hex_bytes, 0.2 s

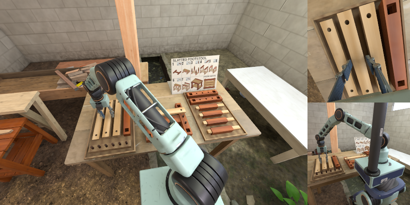R -331 685 477, 0 100 1, 99 0 14, 53. Base. Camera 1458, 0 75 66, 100 0 0

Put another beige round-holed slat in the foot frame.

800800800800800800E76800800800
